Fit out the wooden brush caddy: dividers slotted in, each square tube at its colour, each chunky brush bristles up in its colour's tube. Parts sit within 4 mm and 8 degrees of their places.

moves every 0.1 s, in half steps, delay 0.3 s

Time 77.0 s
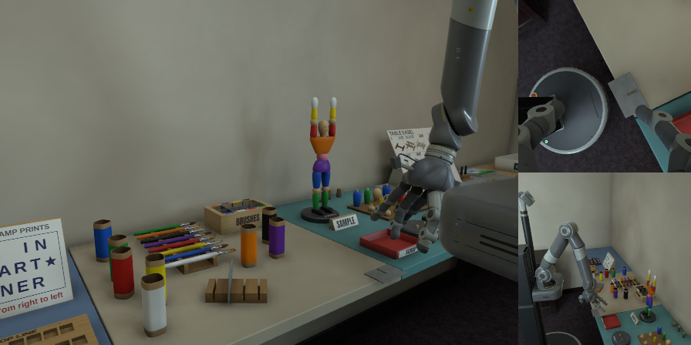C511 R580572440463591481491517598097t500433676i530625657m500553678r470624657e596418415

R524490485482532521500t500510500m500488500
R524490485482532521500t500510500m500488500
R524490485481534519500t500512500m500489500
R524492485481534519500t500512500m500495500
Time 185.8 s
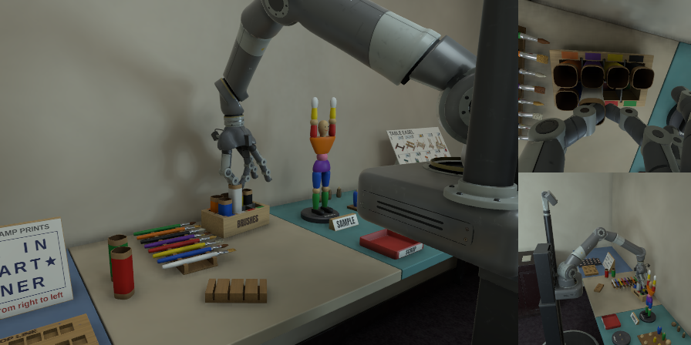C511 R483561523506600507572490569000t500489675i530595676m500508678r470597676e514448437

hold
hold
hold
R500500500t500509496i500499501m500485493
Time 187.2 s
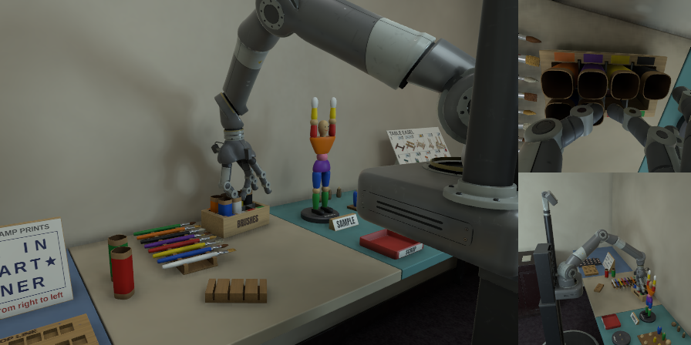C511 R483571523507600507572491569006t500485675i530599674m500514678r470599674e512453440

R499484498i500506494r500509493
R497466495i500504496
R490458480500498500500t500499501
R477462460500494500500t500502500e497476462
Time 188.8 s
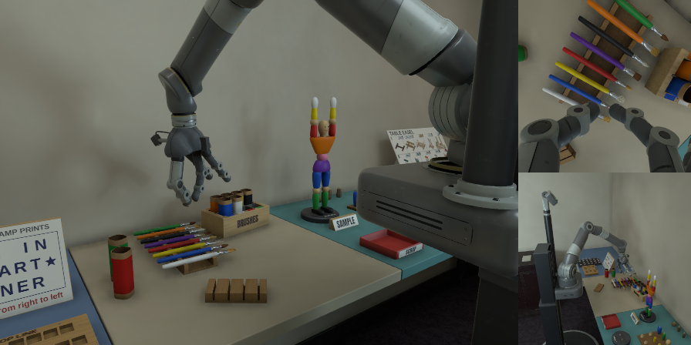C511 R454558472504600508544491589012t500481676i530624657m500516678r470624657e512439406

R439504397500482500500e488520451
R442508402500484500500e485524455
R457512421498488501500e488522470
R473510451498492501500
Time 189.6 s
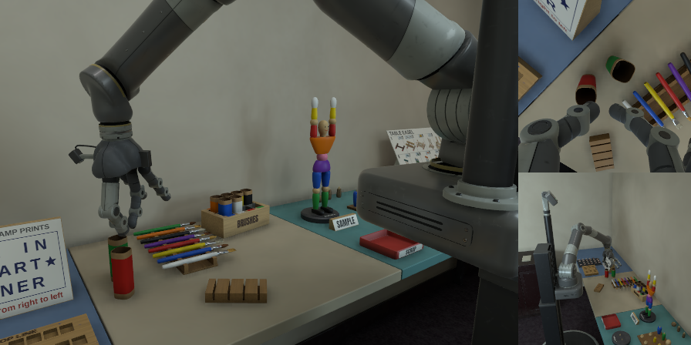C511 R430561430502600509519491598012t500481676i530624657m500516678r470624657e508445388

hold
R499522503
R500546504500498500500
R499554503
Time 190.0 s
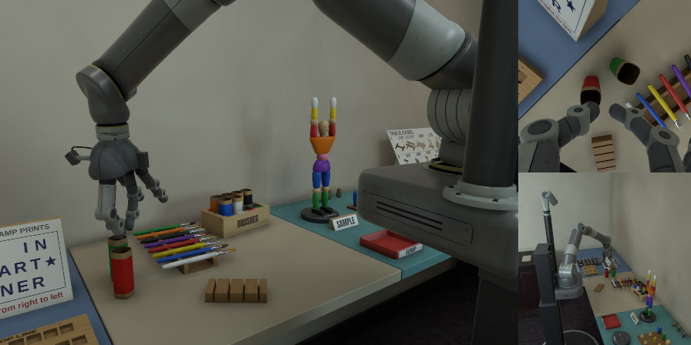C511 R429561429501600509518491598012t500481676i530624657m500516678r470624657e508446387

R500548500
R503526501
R503508501
hold
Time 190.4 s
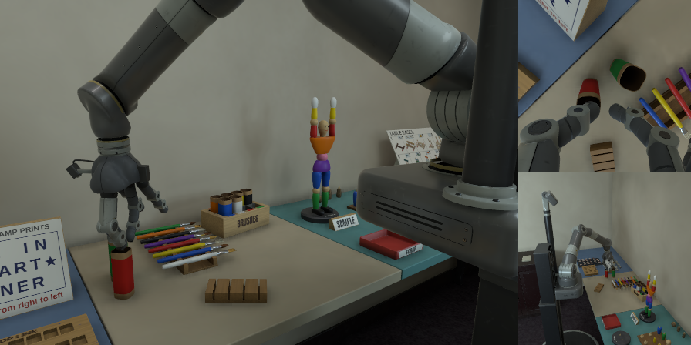C511 R429570429502600509518491598012t500481676i530624657m500516678r470624657e505450388

hold
Rt500504500m500496500
Rt500505500m500495500
Rt500505500
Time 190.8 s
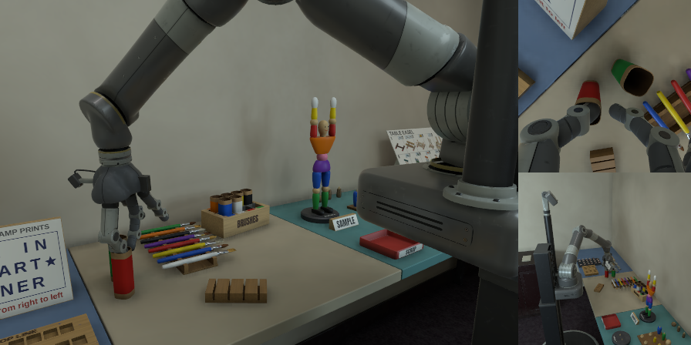C511 R429573429501600509518491598012t500481676i530624657m500516678r470624657e504451388

Rt500505500m500495500
Rt500505500m500495500
Rt500503500m500498500
Rt500505498i500498502m500493497r500499501
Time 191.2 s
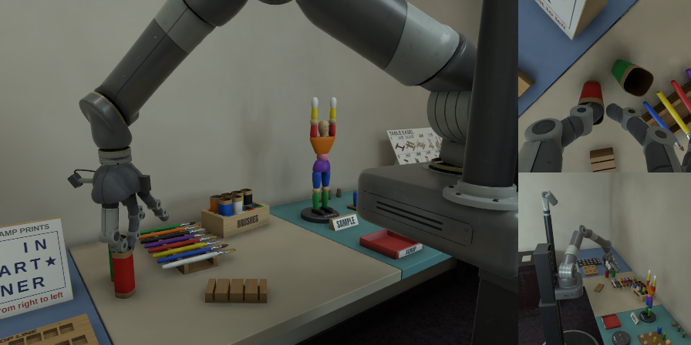C511 R429573429501600509518491598004t500485676i530624657m500512678r470624657e504451388

Rt500509495i500495504m500485492r500495504
Rt500512494i500493506m500480490r500492507
Ri500492506r500493506
R501498502t500512495i500492506r500492506
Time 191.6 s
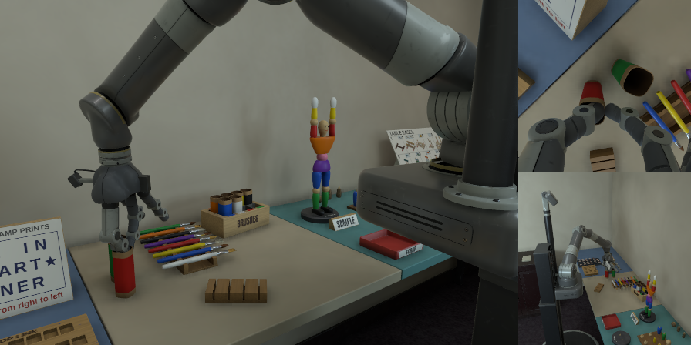C511 R429573429501600509518491598000t500488676i530624657m500510678r470624657e504451388

R505484508500502500500i500492506r500491506
R513470520i500492505r500493505
R530460547500506500500i500492505r500492505
R548458579500512500500i500492505r500492505
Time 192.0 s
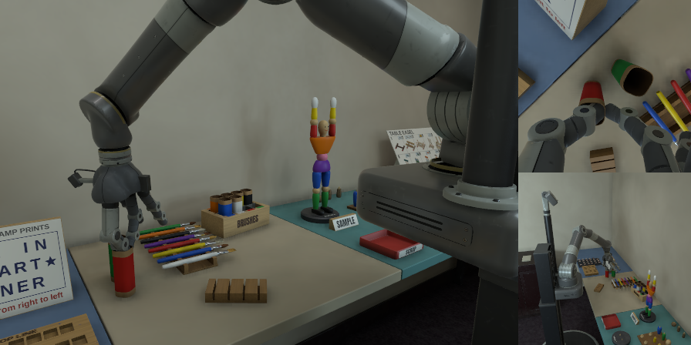C511 R429573429501600509518491598000t500489675i530615664m500508677r470616665e504451388

R560456597499516498500i500492505r500494503
R565456606499518498500i500492504r500496502
R566456607500520500500i500492504r500496502
R568458606500520500500i500494503r500495502
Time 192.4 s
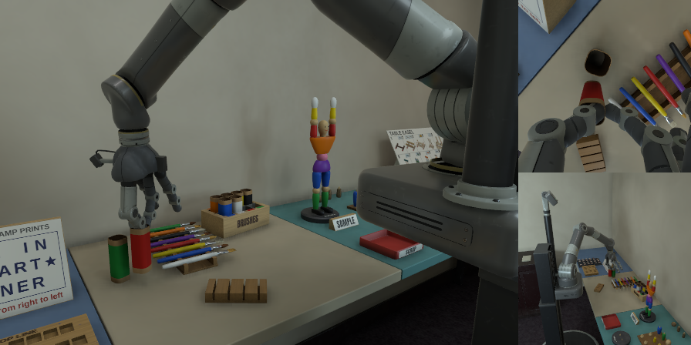C511 R437564443501600509524491597000t500489675i530604671m500508677r470604672e508444392

R567460609499522498500
R566462610499522498500r500496502e513488542
R566464610502522499500
R566466607502524499500
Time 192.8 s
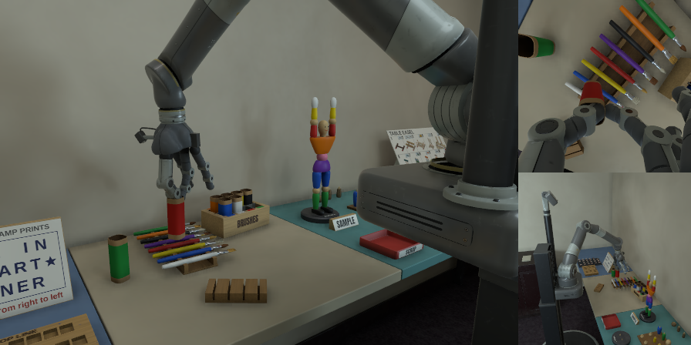C511 R452554466503600508539492592000t500489675i530596676m500508677r470598675e514437403

R567468609500522500500
R569468612500522500500
R569472612502520499500
R567476609502520499500
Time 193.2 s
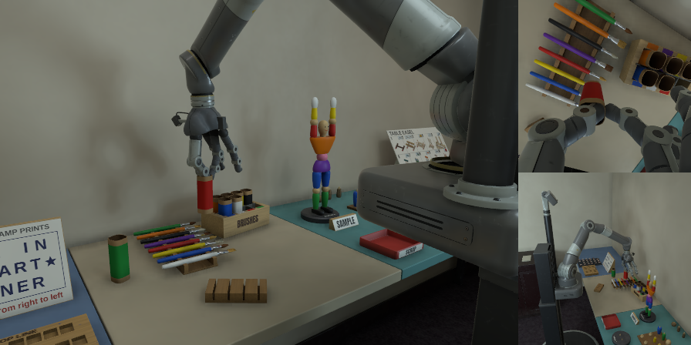C511 R467546491504600507555492583000t500489675i530595676m500508677r470596676e517435413

R566484607500518500500
R564492599500514500500
R547508574500510500500
R526518545502506499500
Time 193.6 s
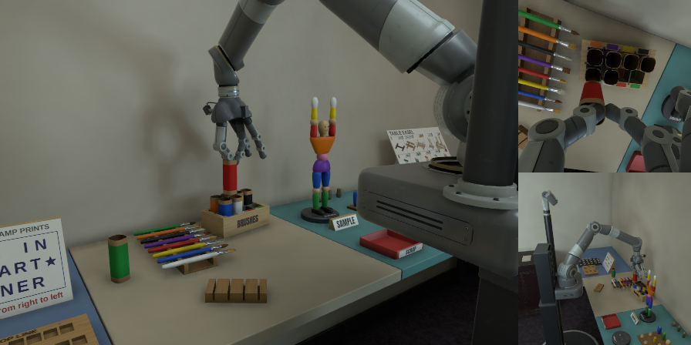C511 R482540516506600506567491574000t500489675i530595676m500508677r470596676e519436427

R510514520
R503504505
hold
hold
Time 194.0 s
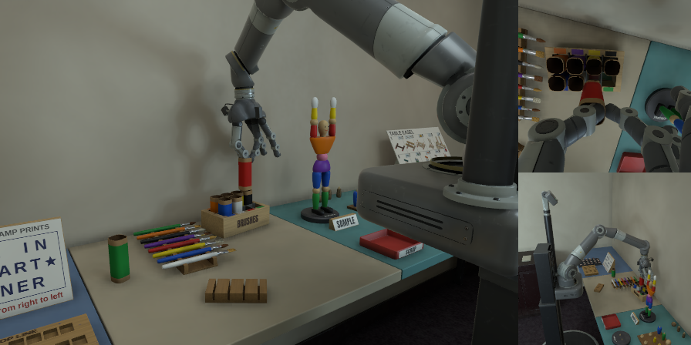C511 R491542530507600506572491569000t500489675i530595676m500508677r470596676e521441439

R499518498501502502500
R499536498
R499544498
R500544500
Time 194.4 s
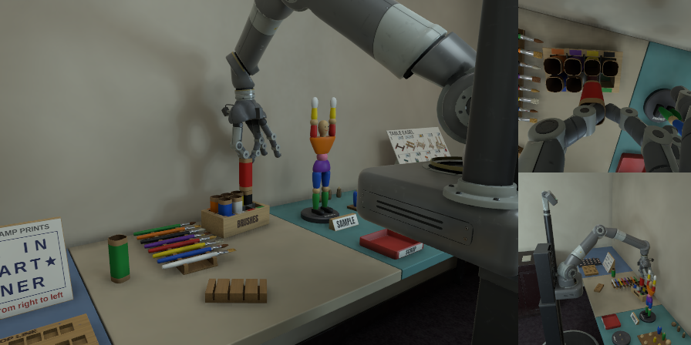C511 R491543530506600506572491569000t500489675i530595676m500508677r470596676e521441439

R500542500
R500540500
R499532498
R500524500
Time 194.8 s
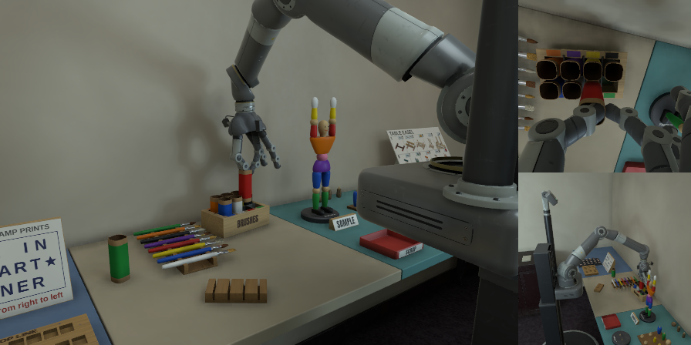C511 R491553530506600506572491569000t500489675i530595676m500508677r470596676e519444440

R500514500
R500504500
hold
hold
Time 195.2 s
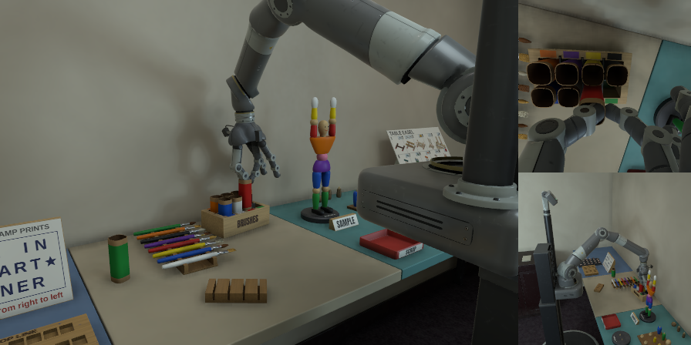C511 R491559530506600506572491568000t500489675i530595676m500508677r470596676e517447442

R500522500
R500546500e485526507
R500556500
R500550500
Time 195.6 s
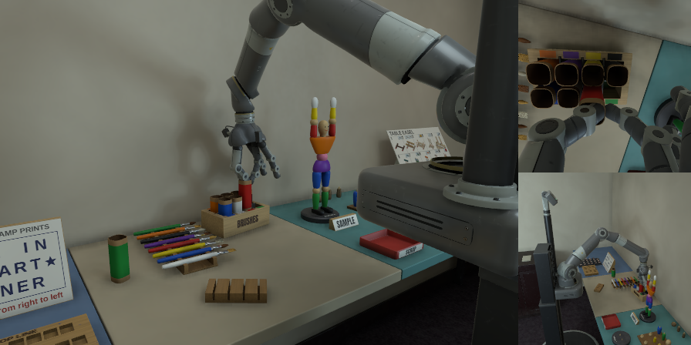C511 R491560530506600507572491569000t500489675i530595676m500508677r470596676e517448442

R503528501
R500508500
hold
hold
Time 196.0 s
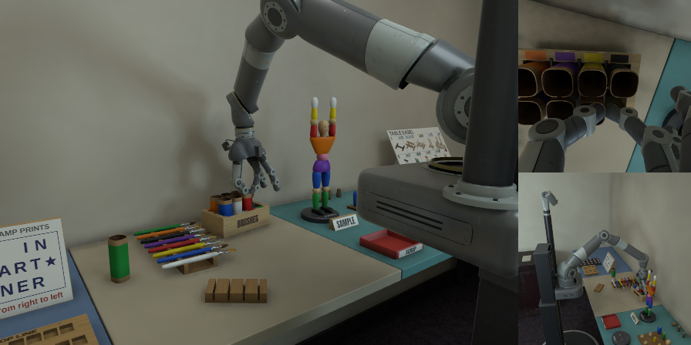C511 R491571530506600506572491569000t500489675i530595676m500508677r470596676e514453444

hold
Rt500509496m500486494r500499500
Rt500503499m500495498
Rt500499500m500501500r500501500
Rt500498500m500502500r500501500
Rt500497500m500503500
Rt500496500m500504500
Rt500494500i500515492m500505500r500514492
Rt500493500i500519489r500521487
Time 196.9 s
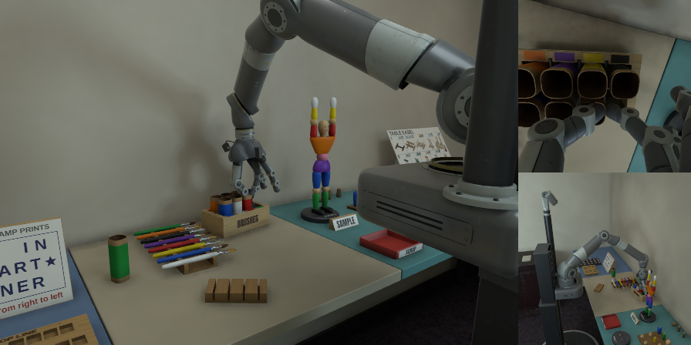C511 R491571530506600507572491569000t500488676i530595676m500510678r470596676e514454444

Rt500494500i500523486r500520487
Rt500495500i500515489r500515489
R499498498t500496501i500511492r500509492
R499482498i500506495r500506495
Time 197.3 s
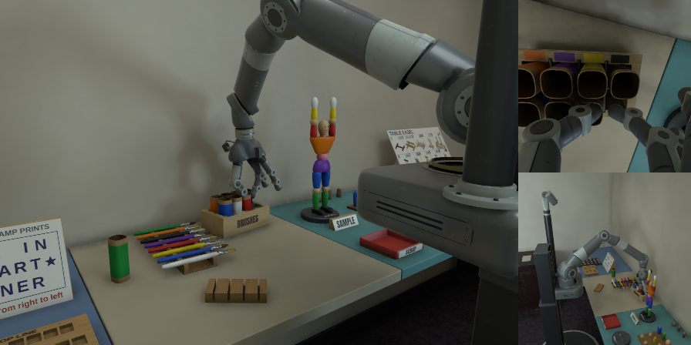C511 R491571530506600507572491569008t500484675i530602673m500515678r470603673e514454444

R497466495
R486458483500498500500t500500501r500502498
R473462465t500502500i500501499
R450470440499496498500
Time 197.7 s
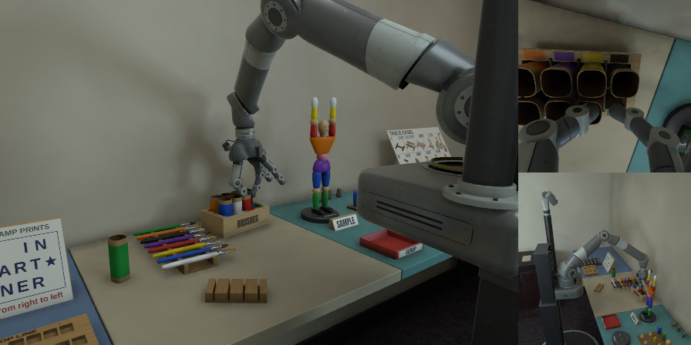C511 R491571530506600506572491568012t500480675i530622659m500516678r470621659e514453444

R432478416499494498500
R422484405500492500500
R421488403500492500500t500501500
R423492402499492498500
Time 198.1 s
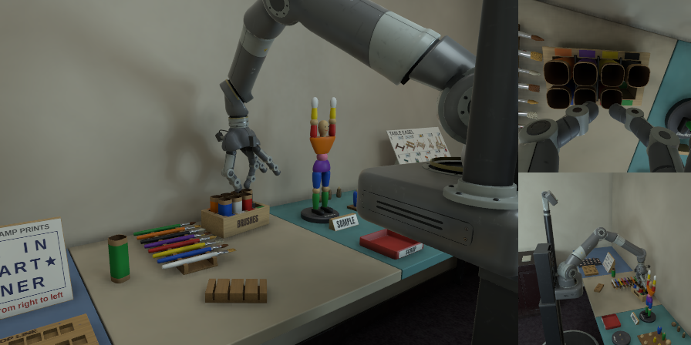C511 R484562522506600506571492570013t500480676i530624657m500516678r470624657e514447436

R421494403499490498500
R421496403500490500500
R421498403498490501500e482508443
R422500400498490501500
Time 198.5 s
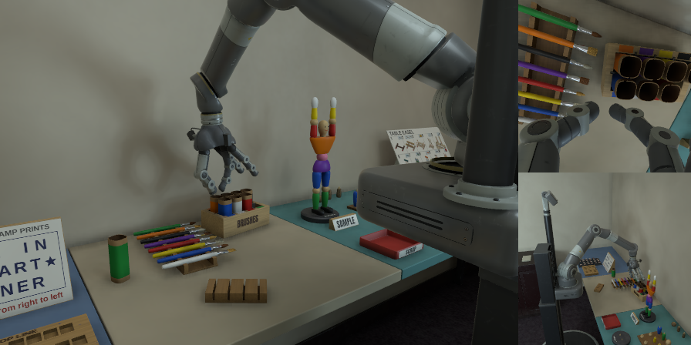C511 R469559503505600507567491574012t500481676i530624657m500516678r470624657e511444422

R420500401500492500500
R420502401500492500500
R421504403498492501500
R423506406498492501500
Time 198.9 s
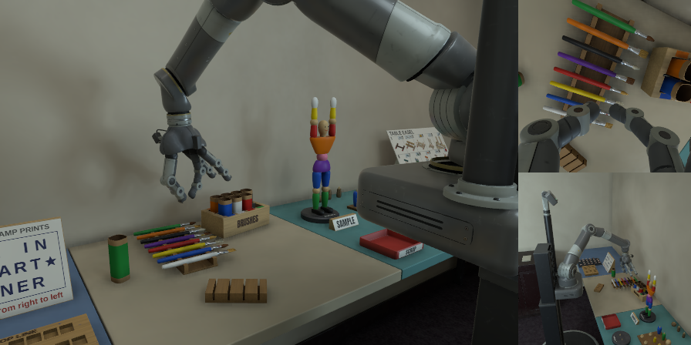C511 R452558481505600507561491578012t500481676i530624657m500516678r470624657e507446409

R431508414500494500500
R444510431500496500500
R464510454498496501500
R484506479
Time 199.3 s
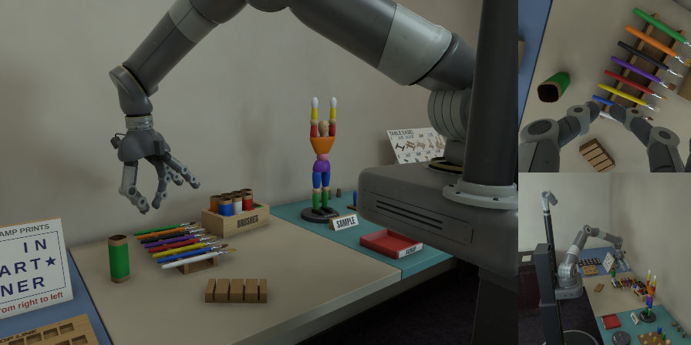C511 R432559456505600507556491582012t500481676i530624657m500516678r470624657e503451399

hold
hold
hold
R499514503
